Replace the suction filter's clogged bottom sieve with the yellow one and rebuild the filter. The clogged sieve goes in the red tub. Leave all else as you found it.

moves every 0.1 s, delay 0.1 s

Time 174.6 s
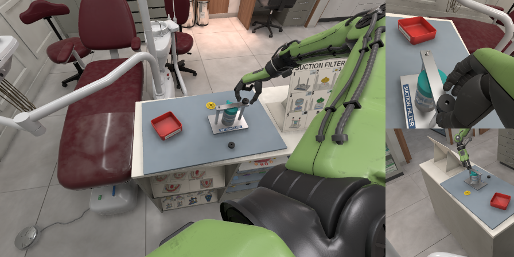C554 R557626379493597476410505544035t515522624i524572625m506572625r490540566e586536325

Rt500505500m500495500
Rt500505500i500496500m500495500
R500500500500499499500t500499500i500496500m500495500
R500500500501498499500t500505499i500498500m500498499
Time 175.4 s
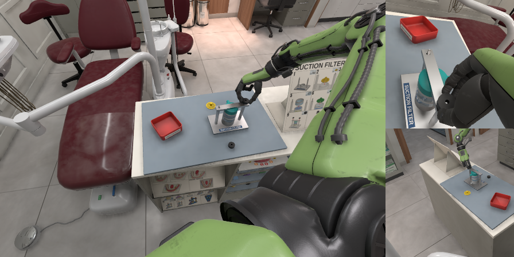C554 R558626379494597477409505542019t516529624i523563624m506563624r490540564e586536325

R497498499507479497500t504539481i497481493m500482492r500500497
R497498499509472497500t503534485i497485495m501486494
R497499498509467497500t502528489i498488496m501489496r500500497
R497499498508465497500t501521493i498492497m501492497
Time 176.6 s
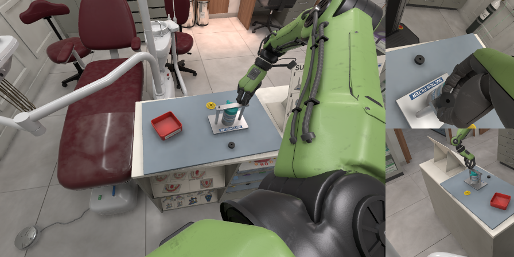C554 R558626378501600508425506435020t516529624i524564625m506564625r490543556e569536335

Rt500521493i498490497
Rt500516495i498493498m500492497
Rt500505499i499498499m501498499
R499499501500502499500t500499500i500501500m501501500
R498499501497512496500t500498500i501502500m500502500
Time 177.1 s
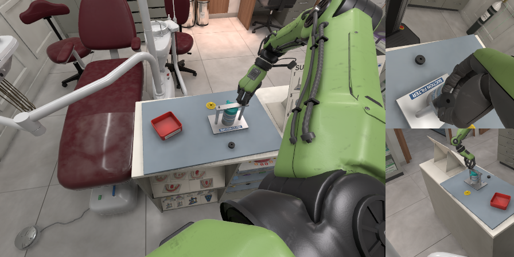C554 R558626378501600508424506435021t516529624i524564625m506564625r490543556e569536335

R498499501495522493500t500497500i500503500m500503500
R499499501495529495500t500496500i500504500m500504500
R499500501496532498500t500495500i499505500m500505500r500498504
R500500500496533500500t499496500m500504500r500497506
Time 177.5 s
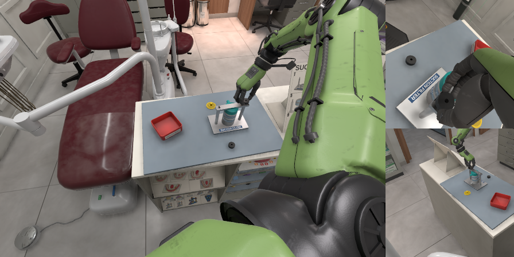C554 R558625378510600499407509465029t516525624i524568625m507568625r490543556e574534333

R501500501495533502500r500497507
R501500501493534502500r500499506
R501500502490535503500r500500504
R501500502490532504500
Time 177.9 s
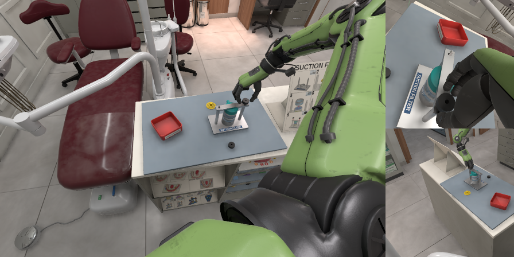C554 R557626379504599485401506514035t515522624i524571625m506571625r490540564e582534328

R501500501492526504500r500500501
R500501500495515502500r500500501
R500500500
hold
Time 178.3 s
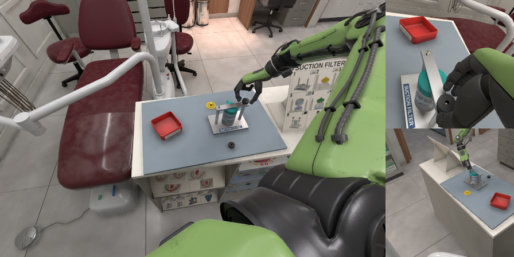C554 R557626379493597475410505544035t515522624i524571625m506571625r490540566e586536325

hold
Rt500504500i500497500m500496500
hold
Rt500504500i500497500m500496500
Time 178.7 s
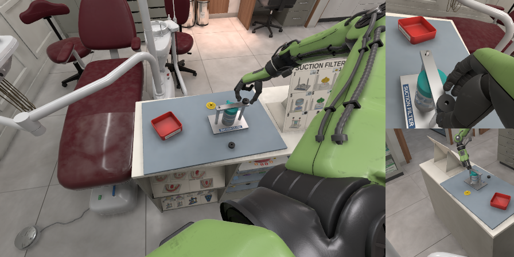C554 R557626379493597476410505544031t515523624i524570625m506570625r490540566e586536325

R499500500501499500500t500504500i500497500m500495500
R499500500501498500500t500499500i500497500
Ri500497500
R500500500500498499500t500501500i500501500m499500500
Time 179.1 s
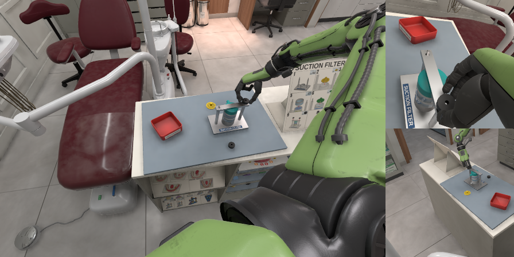C554 R557626379494597476410505542026t515525624i524566625m506564625r490540566e586536325

R499500500501496499500t501514497i499496499m500495498r500500499
R499499499504489498500t503531489i498488496m499487494r500500497
R498499498507480497500t505544478i498479492m499480490
R497499498509471497500t505543478m499481490r500500497
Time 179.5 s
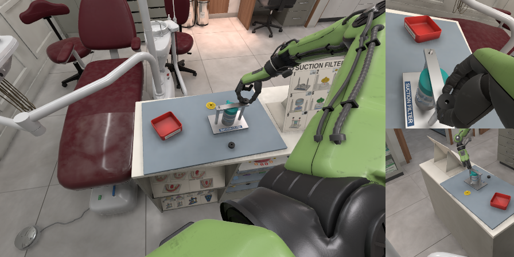C554 R558626379499598480405505531019t516529623i523564624m506562624r490540564e583535327

R497499498509466497500t505541480i498480493m500481491r500500497
R498499498508465497500t505536483i497483494m500484492
R498499497506466498500t504531487i496487496m498487494r500500497
R500499497504466499500t504524492i497492498m497490496r500500497
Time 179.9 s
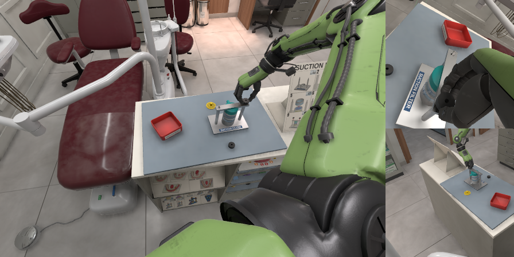C554 R558626378509599495402508483018t515529624i525562624m508561624r490540561e575534332

R500499499504466501500t503516495i498495499m500494498
R500500499505471504500t502511497i499497499m501496498r500501497
R501500499506477506500t501508498i499498499m500497498
R502500499504486505500t499506499i500499500m500499499
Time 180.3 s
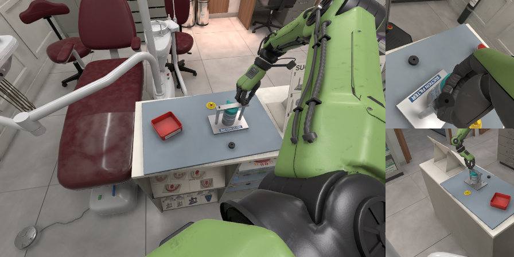C554 R558626378505600506420507441020t516529624i523564625m506562625r490541557e569535335

R501500500502495502500i500497500m500497499r500502499
Rt500512497i499494499m500494498
Rt501516495i499492497m499491496
Rt501511497i499494499m500494498
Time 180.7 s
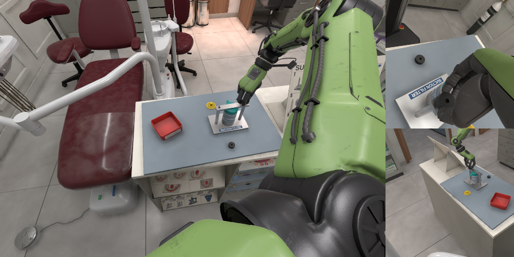C554 R558626378501600509425506435019t516529624i523565625m506562625r490543556e569536335

Rt500503499i500498500m500498499
R500500500499502499500t500499500i500501500m501501500r500499500
R499500501497512496500t500497500i500503500m500503500
R498499501494523493500t500496500i500504500m500504500
R499499501494529495500t500496500i500505500m500505500
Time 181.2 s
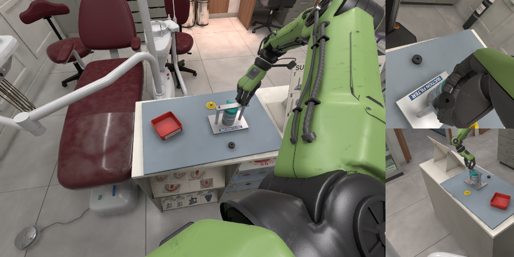C554 R558626378506600505417508444024t515527624i524567625m507564625r490542556e569535335

R500500501496532498500t500495500m500507500r500499504
R500500501496533500500t500497500r500498506
R500500501495533502500r500498506
R501500501493534503500r500499506
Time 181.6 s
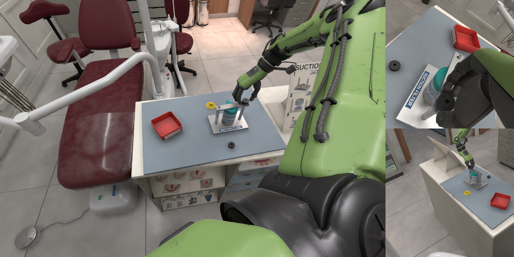C554 R557626379508599492400507495035t515522624i524571625m506572625r490540561e578534330

R501500502491534503500
R501500502490531503500r500500503
R501500502491526504500
R500500501495515503500
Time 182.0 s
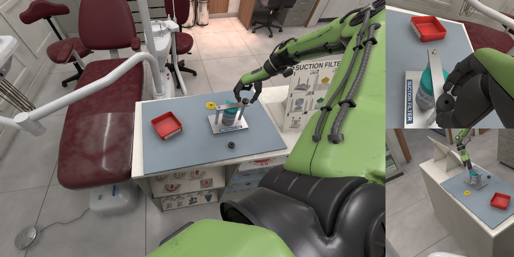C554 R558626379495597477409505540035t515522624i524571625m506572625r490540565e585535326

R500500500499505501500
hold
hold
Rt500504500i500497500m500496500
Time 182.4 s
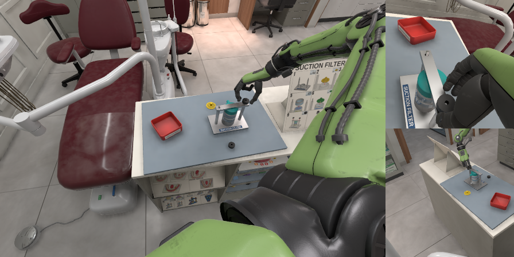C554 R557626379493597476410505544035t515522624i524571625m506572625r490540566e586536325

Ri500496500m500495500
R500500500500499499500t500504500m500495500
Rt500499500i500496500m500495500
R499500500501499500500i500496500
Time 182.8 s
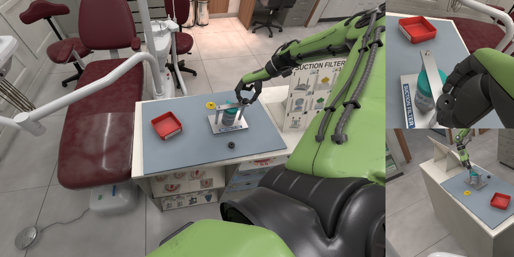C554 R558626379494597476410505543028t516525624i524568625m506567625r490540566e586536325

R499500499501498500500t500511497i499496499m500496498r500500499
Rt502529491i498489497m499489495r500500498
R500499500501497499500t505545479i497481492m499481490r500500497
R498499500504488498500t506546476i498479491m499480490r500500497
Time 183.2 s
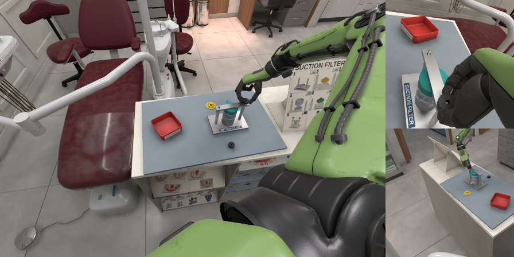C554 R557626379494597476409505541020t516528623i523563624m506563624r490540564e586536325

R497499500507479497500i498478491m499479490r500500497
R497498499509472497500t504541479i497481492m498480490r500500497
R497499498509466497500t503536484i496485495m496483493r500500497
R498499498508465497500t503529489i497490497m494487495r500501497
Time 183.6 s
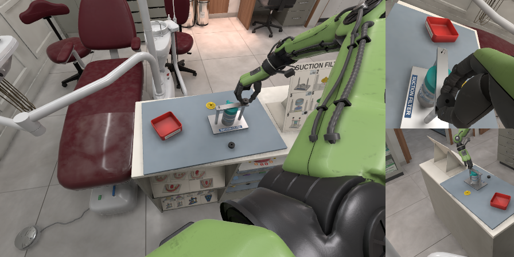C554 R557626378506599489400506502019t516529624i524562624m511563624r490540560e579534329

R499499499506465498500t502521493i498493498m494490496r500501497
R499500499505465499500t501514496i499496499m497494498
R499500500504466501500t500509498i499498500m499496499r500501498
R500500500505470504500t499507498i500499499m500498499
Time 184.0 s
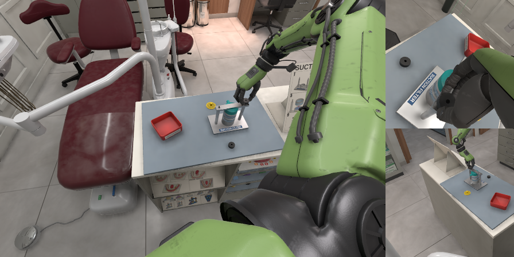C554 R558626378509600502412508453020t517528624i524563625m506563625r490541557e570535335

R501500500506476507500t498508498i500498499m500497498r500501499
R501500500504486505500t498509498i499496499m500496498r499502499
Rt498514496i499493498m500493497r499501500
Rt500523492i498488497m500488495r500500501
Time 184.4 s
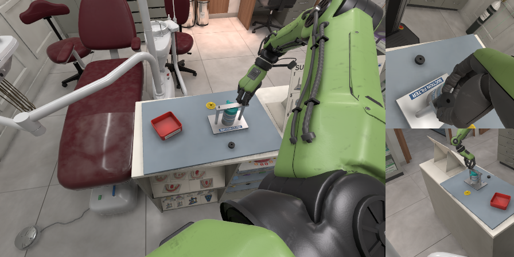C554 R558626378501600508424506435021t517528624i524564625m506564625r490543556e569536335

Rt500527490i498486496m500486494r500500501
Rt500520493i499490497m500490496
Rt500507499i500497499m500497499r500500499
R499500501500502499500t500499500i500502500m499501500
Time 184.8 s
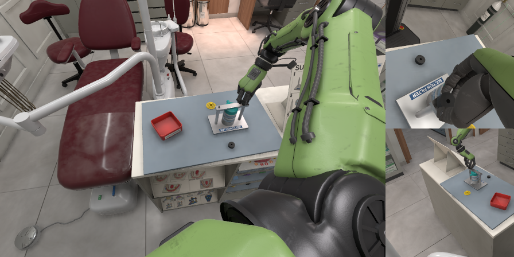C554 R558626378501600508424506435020t518529624i524563625m506563625r490543556e569536335

R498500501497511496500t500497500i499503500m499503500
R498499502495522493500t500496500i499504500m500504500
R499499501495529495500t500496500i500504500m500504500
R499499500496532498500t499496500i500505500m500505500r500499505
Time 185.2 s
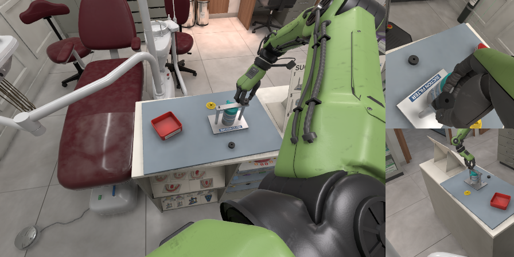C554 R558625379510600500409509459028t517525624i523568625m506567625r490543556e571534334

R500500500496533500500t498497500m500504500
R501500501495534501500r500499505
R501500501493535503500r500499505
R501500501491534503500r500499505
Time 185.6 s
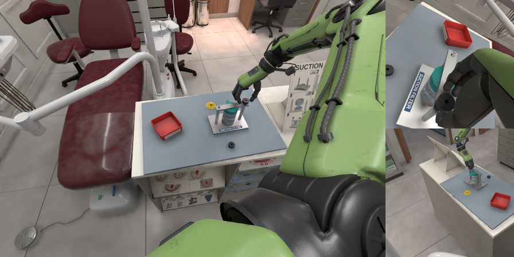C554 R557625379507599489400507502034t516522624i523572625m506571625r490541561e578534330

R501500501490531503500r500499504
R501500502492526503500
R500501501495515502500
R500500500499505501500
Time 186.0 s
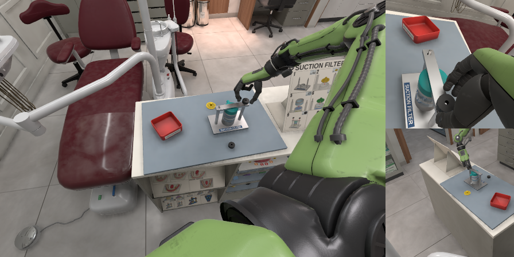C554 R557626379494597476410505543035t516522624i523572625m506571625r490540566e586536325

hold
hold
Rt499504500i500497500m500497500
Rm500496500
R500500499500499500500t500504500i500497500
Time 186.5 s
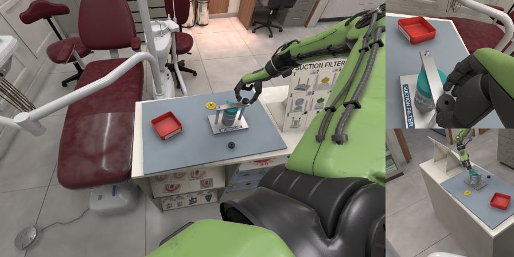C554 R557626379493597476410505544030t515524624i523570625m506569625r490540566e586536325

Rt500504500i500497500m500496500
R500500500500499499500t500499500i500497500m500496500
R499500500501498499500i500497500
Rt500501500i500501500m500501500
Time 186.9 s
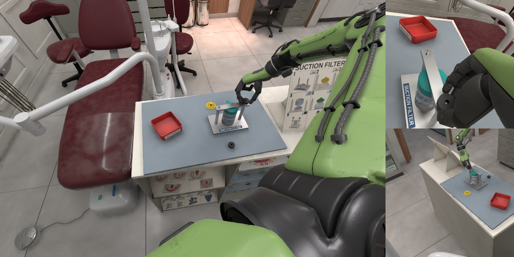C554 R558626379494597476409505542026t515525624i523566625m506564625r490540566e586536325

R499499500501497500500t501514497i500496499m500496498r500500499
R499499499504488498500t503531490i499488497m500488495r500500497
R499499498507479497500t506545478i497480492m499480490
R497499498509472497500t506544476i497480492m499480490r500500497
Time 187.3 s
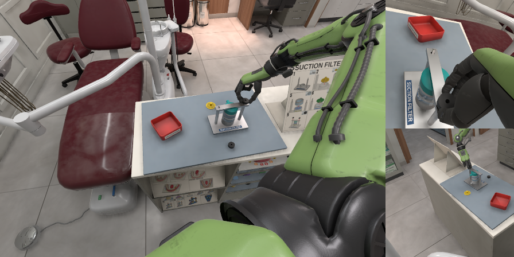C554 R557626379500598481404505526018t516530624i524564624m505562624r490540563e583535327

R497499498510467497500t505541479m500481491r500500497
R498499499508465497500t502537482i498483494m501485493
R498499499506465497500t500531487i498486496m501487495r500501497
R499499498504465499500t499525490i498490497m500490496r500501497
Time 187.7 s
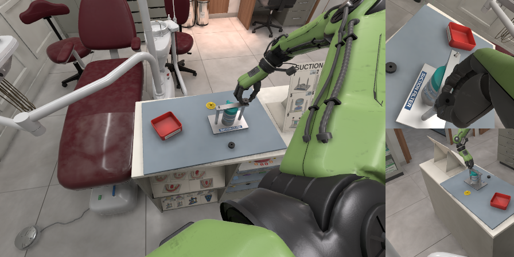C554 R558626378509599496403508477018t517530624i524563624m505561624r490540560e575534332

R499500499504466501500t498517494i499493498m501494498
R500500499505470504500t498512496i499496499m501495498r500501497
R501500499506476506500t498509498i499498500m500497499
R501500500504487505500t498507498i499499500m500498499
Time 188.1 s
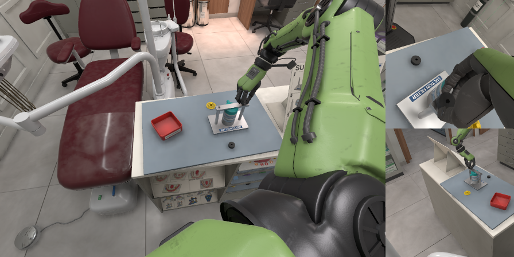C554 R558626378503600507422506437020t516529624i524564625m506563625r490542556e569536335

R500500501502496501500t498509498i499497500m500496499r500501499
Rt498511497i499495499m500494498
Rt499514496i499493498m500492497r500501500
Rt499511497i499495498m500494497
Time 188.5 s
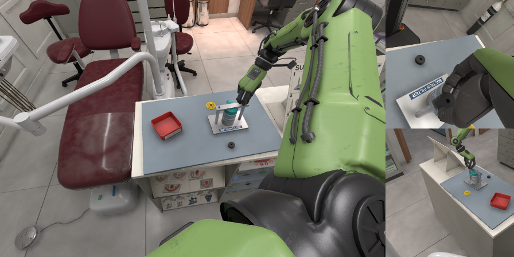C554 R558626378501600508425506435020t516529624i524564625m506563625r490543556e569536335

Rt500504499i500499500m500498499
R500500501500502499500t500499500i500501500m500501500
R499500501497512496500t500498500i500503500m500503500r500499500
R498500501494523493500t500496500i500504500m500504500
R498499501494529495500t500496500i500504500m500505500
